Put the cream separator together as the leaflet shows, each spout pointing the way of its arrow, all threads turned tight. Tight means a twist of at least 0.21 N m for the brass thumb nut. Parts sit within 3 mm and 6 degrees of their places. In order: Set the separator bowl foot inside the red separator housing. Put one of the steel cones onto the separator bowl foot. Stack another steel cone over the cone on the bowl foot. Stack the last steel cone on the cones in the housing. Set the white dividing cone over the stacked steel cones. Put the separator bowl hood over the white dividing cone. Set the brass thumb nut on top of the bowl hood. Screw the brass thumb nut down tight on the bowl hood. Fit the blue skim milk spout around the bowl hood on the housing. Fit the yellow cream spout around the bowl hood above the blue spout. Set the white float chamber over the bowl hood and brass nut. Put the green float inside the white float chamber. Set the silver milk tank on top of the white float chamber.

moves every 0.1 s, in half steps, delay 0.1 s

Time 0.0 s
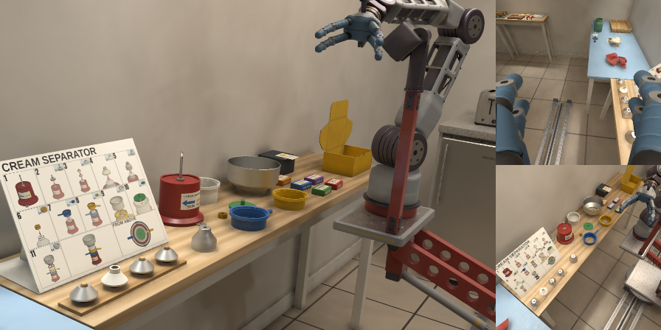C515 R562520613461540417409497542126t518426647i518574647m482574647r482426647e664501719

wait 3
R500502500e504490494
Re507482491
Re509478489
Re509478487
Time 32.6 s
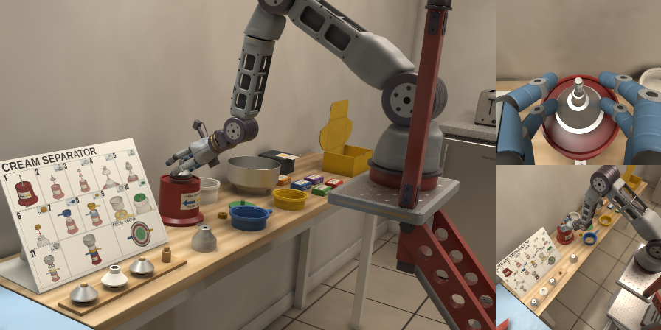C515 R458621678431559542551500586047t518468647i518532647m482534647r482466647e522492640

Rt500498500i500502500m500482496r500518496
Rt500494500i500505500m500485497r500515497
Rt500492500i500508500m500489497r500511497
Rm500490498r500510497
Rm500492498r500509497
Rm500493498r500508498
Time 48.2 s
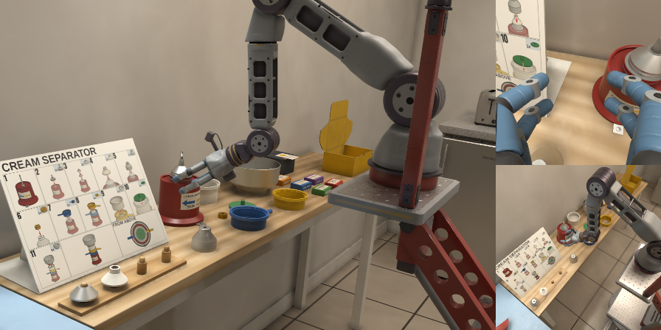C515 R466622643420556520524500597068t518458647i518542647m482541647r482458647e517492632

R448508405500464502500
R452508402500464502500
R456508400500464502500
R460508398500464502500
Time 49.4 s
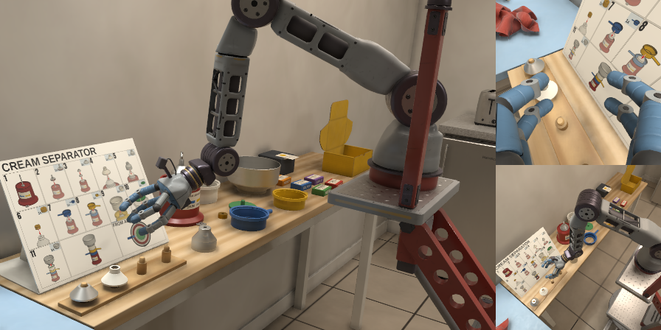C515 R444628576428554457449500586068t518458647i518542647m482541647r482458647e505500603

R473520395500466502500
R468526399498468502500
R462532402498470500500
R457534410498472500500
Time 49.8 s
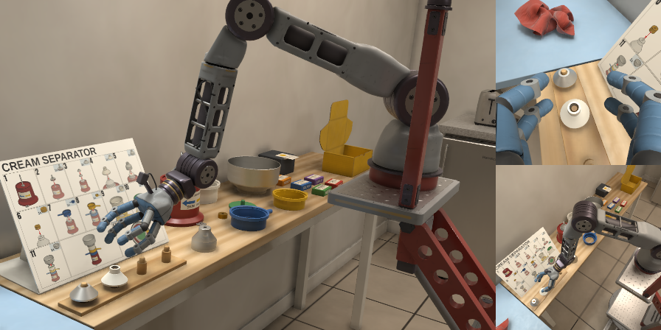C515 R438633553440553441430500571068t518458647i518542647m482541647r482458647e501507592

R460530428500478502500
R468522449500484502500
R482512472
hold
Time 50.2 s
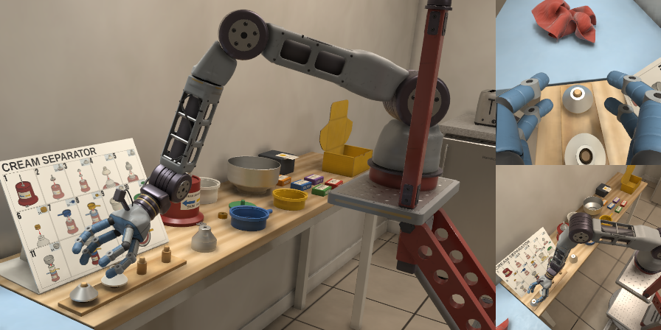C515 R431639539449553432420500560068t518458647i518542647m482541647r482458647e498517585

hold
hold
R495514492
R487528483
R484542475
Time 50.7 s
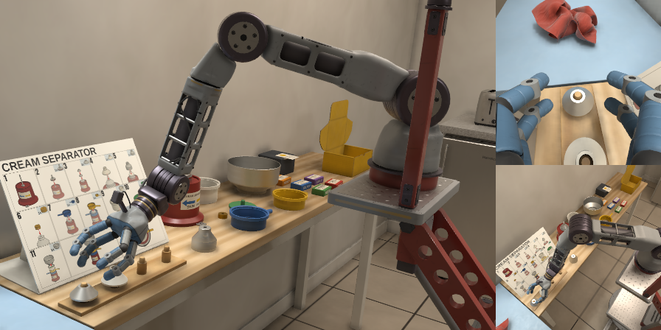C515 R430640538449553432420500560068t518458647i518542647m482541647r482458647e498519584

R484544477
R487542483
R495532492
R498520498
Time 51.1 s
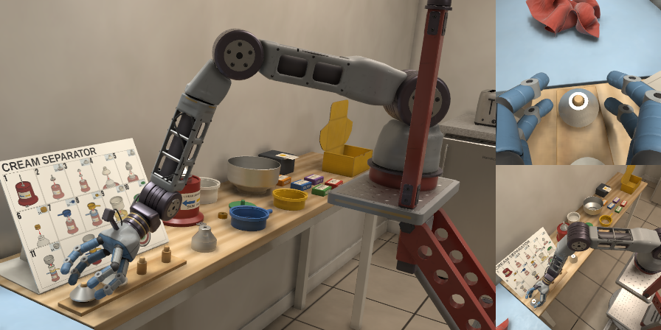C515 R427649533449553432420500560068t518458647i518542647m482541647r482458647e496528581

hold
hold
Rt500502500i500498500m500498500r500502500
Rt500505500i500495500m500495500r500505500
hold
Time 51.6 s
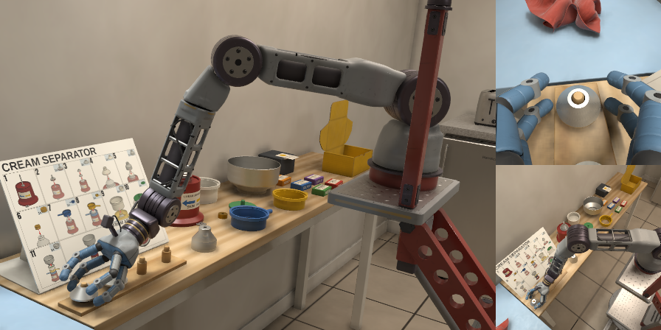C515 R427651533449553432420500560067t518458647i518542647m482541647r482458647e496531580

Rt500505500i500495500m500495500r500505500
Rt500505500i500495500m500495500r500505500
Rt500505500i500495500m500495500r500505500
Rt500503499i500496499
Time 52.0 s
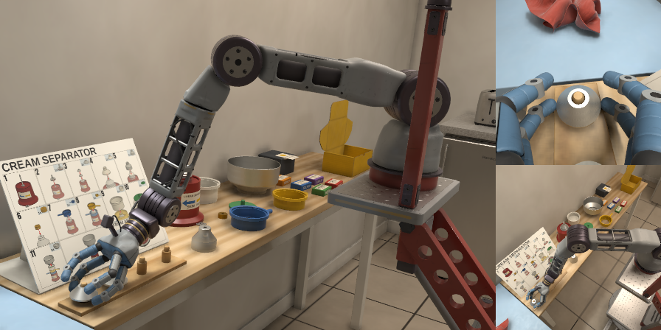C515 R427651533449553432420500560056t518464647i518536647m482536647r482464647e496531580

Rt500504499i500493499m500492499r500508499
Rt500504499i500494499m500491499r500509499
Rt500505499i500493499m500489498r500511498
Rt500499501i500503501m500497500r500503500
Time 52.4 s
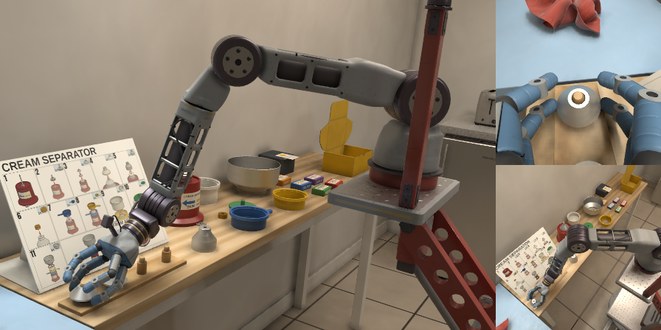C515 R427651533449553432420500560044t518469646i518529646m482535647r482465647e496531580

Rt500497501r500503500
Ri500505501m500496500r500504500
R500496500m500495499
R500476502r500506499
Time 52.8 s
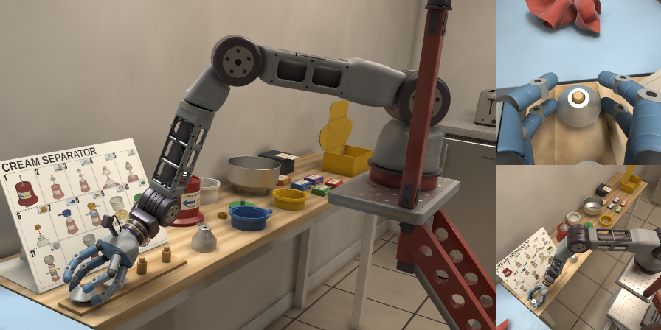C515 R427651533449553432420500560047t518468647i518531647m482535647r482465647e496531580

R499450506m500494499
R500424522500504500500m500494499r500507499
R499412540500510500500m500493499
R499416564500516500500r500507499
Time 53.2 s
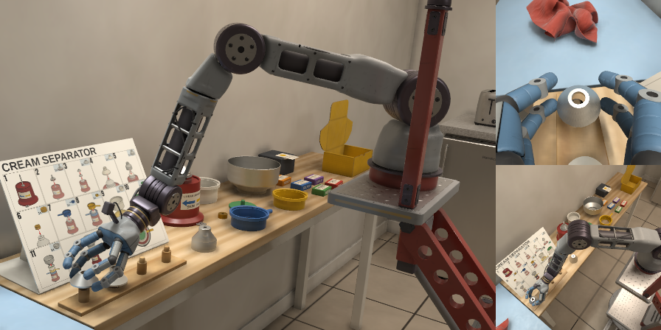C515 R426642535448553433421500561048t518468647i518532647m482535647r482465647e497522582

R499432584498522500500m500492499r500508499
R502452598498524500500
R505464605500526500500m500491499r500509499
R509472607500526498500
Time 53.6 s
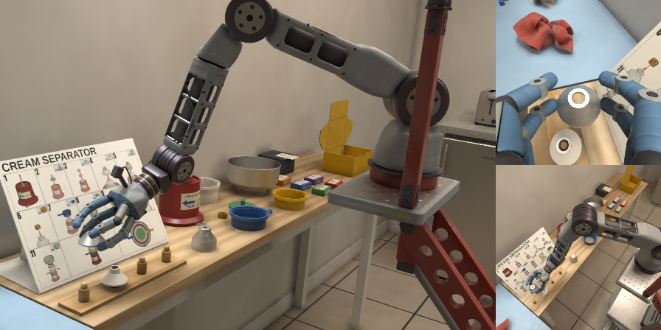C515 R426627552438552441431500572048t518468647i518532647m482535647r482465647e502506590

R513472607500528500500m500490498r500510498
R515474608500528500500
R519474606500528500500m500489498r500511498
R523472604500528500500
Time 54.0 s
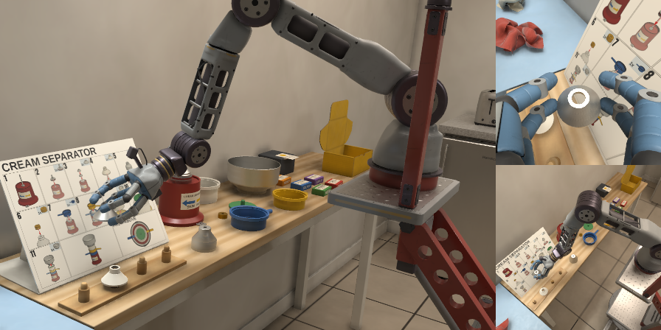C515 R428621575428552454447500585048t518468647i518532647m482534647r482466647e505498601

R527472603500528500500r500511498
R531472603502528500500m500488498r500512498
R533472603502530500500
R538472600500530500500m500487498
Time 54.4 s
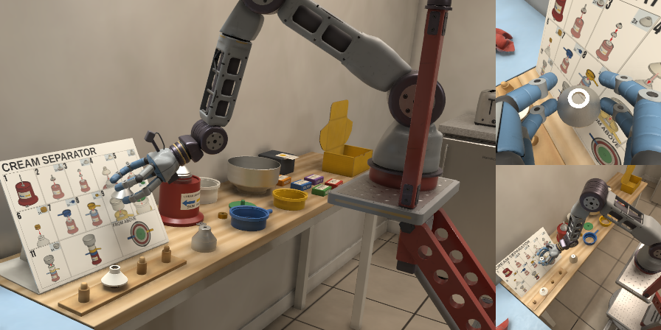C515 R434615598420552470465500594048t518468647i518532647m482534647r482466647e511491611

R540472598500530500500r500513498
R544470598500530500500
R548470594500530498500m500486497r500514497
R552472593500530500500
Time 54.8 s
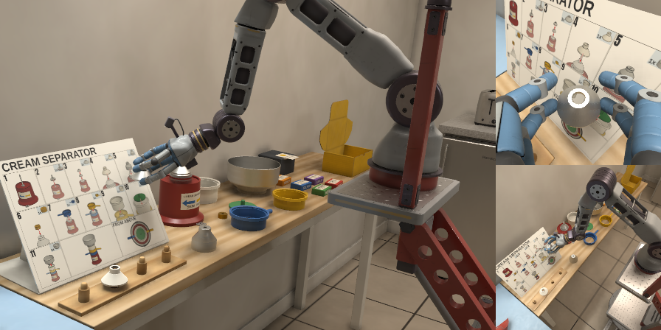C515 R442608620415552488486500599048t518468647i518532647m482534647r482466647e518484620

R557470591500530500500m500485497
R559470589500532500500r500515497
R561468585500532500500
R563470584500532500500m500484497
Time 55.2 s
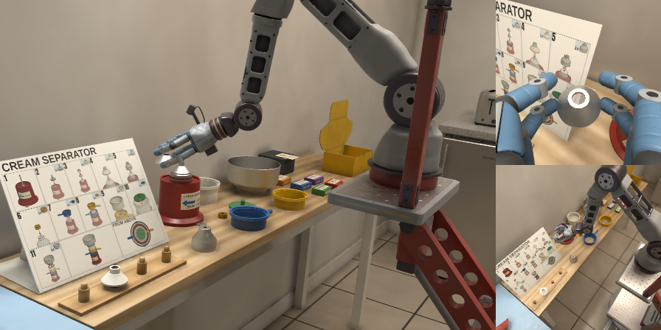C515 R454602640415552507508500600048t518468647i518532647m482534647r482466647e527477627

R565472584500532500500
R555478589500534498500r500516497
R536488593502536498500m500483496
R498508592502534500500
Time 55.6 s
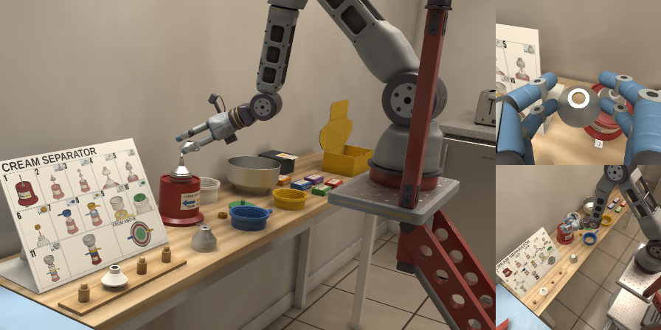C515 R467596659419553526531501595048t518468647i518532647m482534647r482466647e536470632

R461524583500528500500m500482496r500517497
R447530562500520500500
R453524538500512500500m500482496r500518496
R470514518
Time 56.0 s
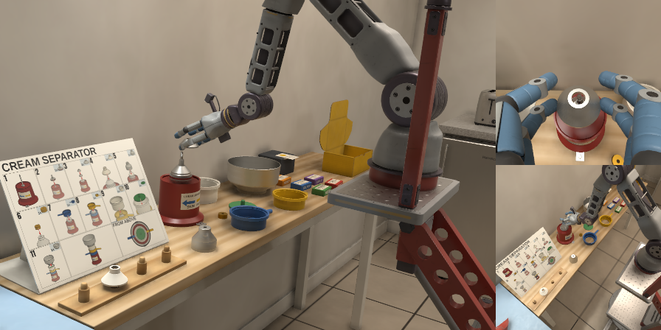C515 R463600676426553542550500587048t518468647i518532647m482534647r482466647e532476635

Rm500481496
Rr500519496
hold
R500500500m500480496
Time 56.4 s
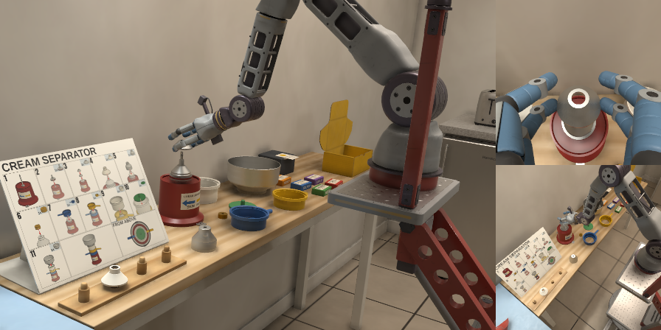C515 R459601679427553544552500586048t518468647i518532647m482534647r482466647e530478636

R500504500r500520496
R500516498
R500532496m500479495r500520495
R498546498r500521495
R498552500
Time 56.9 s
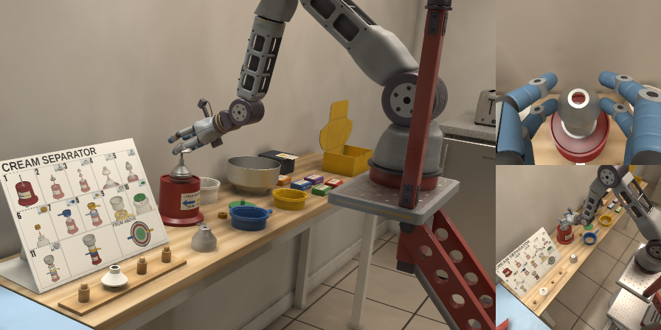C515 R459605678427553544552500586048t518468647i518532647m482534647r482466647e528481637

R500552500
R502546500m500478495
R500536500r500522495
R500522500
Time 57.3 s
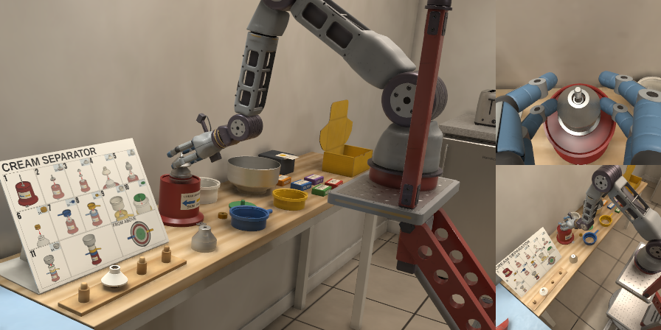C515 R459615678427553544552500586048t518468647i518532647m482534647r482466647e523490640

R500510500m500477494
Rr500523494
hold
hold
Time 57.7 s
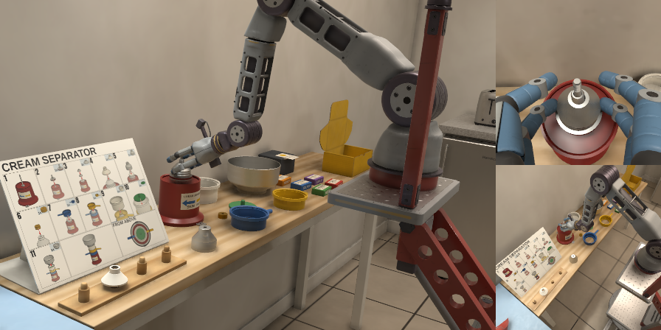C515 R459618678427553544552500586048t518468647i518532647m482534647r482466647e522492641

Rt500496500i500504500m500480495r500520495
Rt500493500i500507500m500484496r500516496
Rt500493500i500507500m500486496r500514497
Ri500505500m500487496r500512497
Rm500488497r500511497
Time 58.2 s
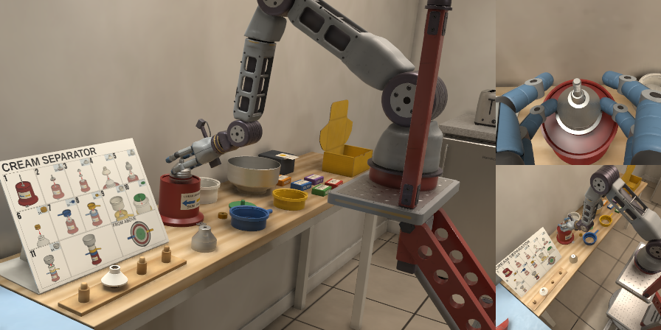C515 R459618678427553544552500586059t518462647i518537647m482534647r482466647e522492641

Rm500489497r500510497
Rm500490498r500510498
Rm500491498r500509498
Rm500493499r500508499
Rm500494499r500507499
Rm500495499r500506499
Rm500496500r500505500
Rm500496500r500504500
Rm500497500r500503500
Rm500498500r500502500
Rm500499500r500501500
Rm500499500r500500499
Rm500501500r500499500
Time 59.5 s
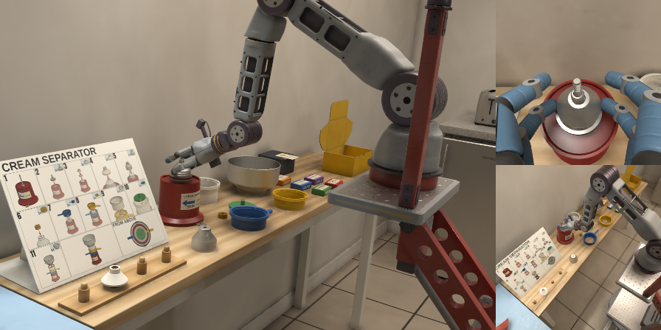C515 R459618678427553544552500586063t518461647i518540647m482536646r482465646e522492641

Rr500498500
Rm500502500r500498500
Rm500503500r500497500
hold
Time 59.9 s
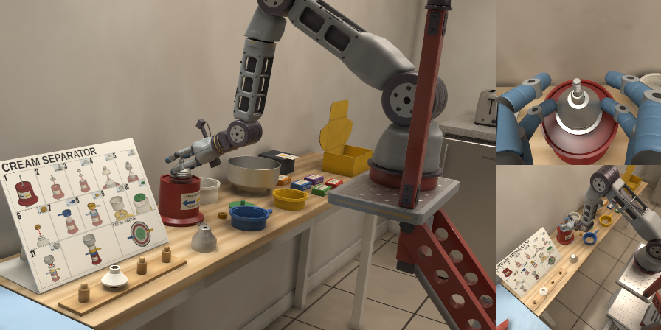C515 R459618678427553544552500586063t518461647i518540647m482536646r482463646e522492641

Rm500503501
hold
Rm500501500
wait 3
R513486489t500504500i500496500m500497500r500503501
R526468476t500505500i500495500m500495500r500505501
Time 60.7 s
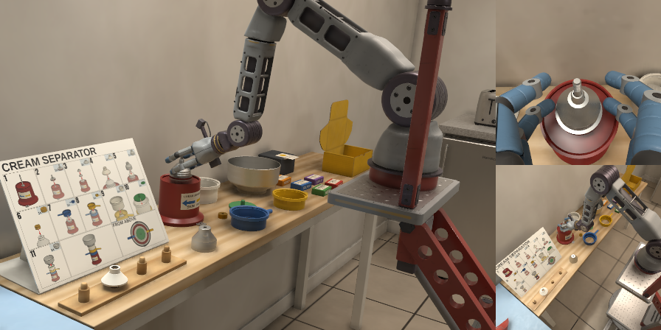C515 R459618678427553544552500586063t518461647i518540647m482540646r482461646e522492641

R528456452500494500500t500505500i500495500r500505500
R518458429500490500500t500505500i500495500m500495500r500505500
R495476413500486500500t500505500i500495500m500495500r500505500
R472500405500482498500i500495500m500495500
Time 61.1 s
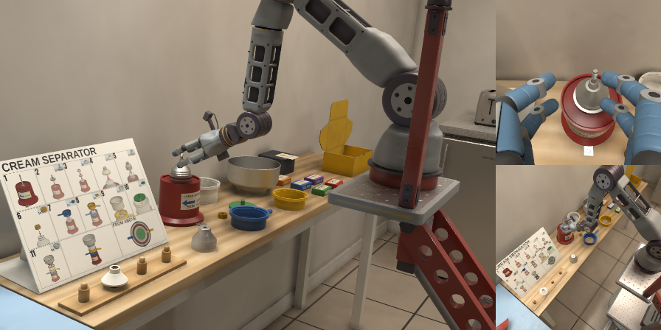C515 R464610666425553540548500588051t518467647i518534647m482534647r482466647e525484635

R458518406500480498500t500504499i500495499m500495499r500505499
R456524406500480500500t500508498i500489498m500489498r500511498
R458528406498480500500t500500499i500499500m500499500r500501500
R462528404498480500500t500498501i500502501r500498501
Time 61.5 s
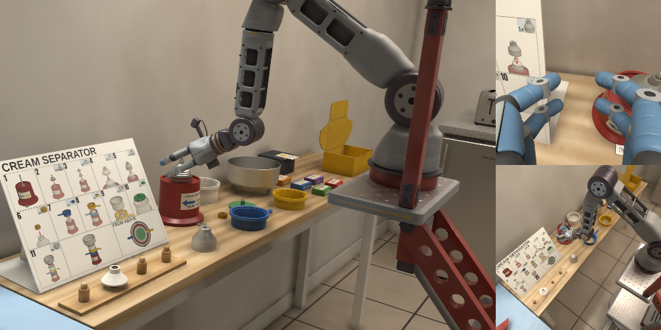C515 R455614646421553530535500594036t518474646i518526646m482526645r482474646e519485624

R464526405500480500500t500496501i500505501r500495501
R468526403500480500500
R472526401500480500500
R474526401500480500500
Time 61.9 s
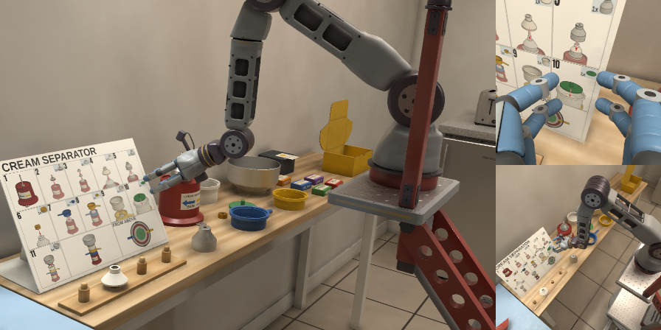C515 R448619625417554518521500598043t518470647i518530647m482529646r482470647e512491613

R478526400500480498500
R482526400498480498500
R485526398498480500500
R488528399500482500500
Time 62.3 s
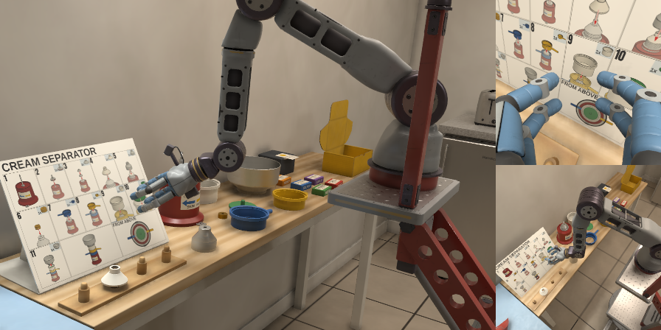C515 R444625604416554506507500600044t518470647i518530647m482530646r482470647e507495601

R493526397500482500500
R497526397500480500500
R501526398500480500500
R505526398500480498500
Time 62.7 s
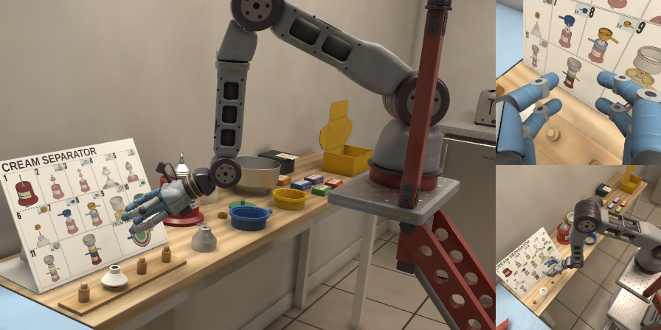C515 R442630581416554494493500600044t518470647i518530647m482530646r482470647e504501587

R507524398500480498500
R510524405498482500500
R511520421498486500500
R509514443500490500500
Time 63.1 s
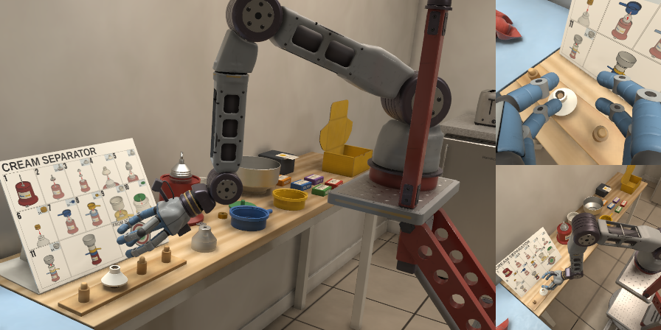C515 R444636560418555483480500598044t518470647i518530647m482530646r482470647e503506574

R505508468500494500500
hold
hold
hold
R488506499t500503500i500496500m500497500r500504500
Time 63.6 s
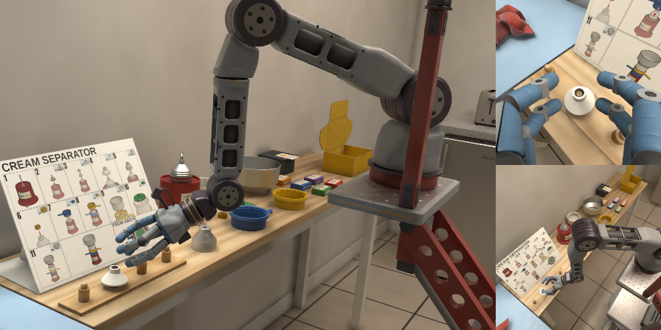C515 R445637554419555480477500597044t518470647i518530647m482530646r482470647e504508569

R476514496t500505500i500495500m500495500r500505500
R468522493t500505500i500495500r500505500
R468524493t500503499i500496499m500496499r500504499
R478528496t500506499i500490498m500491498r500510498
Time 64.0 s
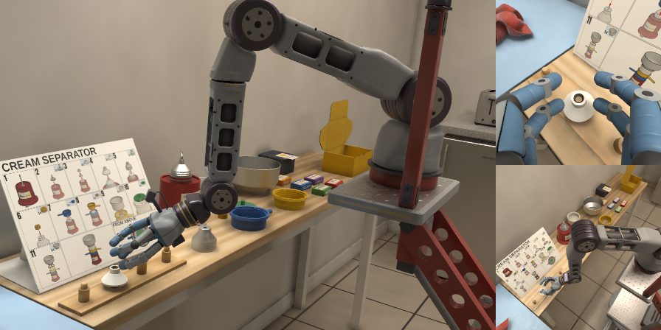C515 R441640554419555480477500597036t518474647i518526647m482526646r482474647e503511569

R490524497t500501500i500499500m500499500r500501500
R498516498t500499501r500498501
Ri500504501m500504501
hold
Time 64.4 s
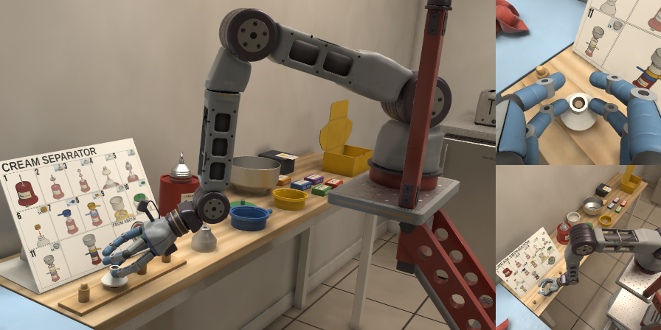C515 R438645553419555480477500597029t518477646i518522646m482522646r482478646e501516569

Rt500502500i500499500m500499501r500502500
Rt500505500i500495500m500496501r500505500
Rt500505500
Rt500505500i500495500m500495500r500505500
Rt500501500i500499500m500498500r500501500
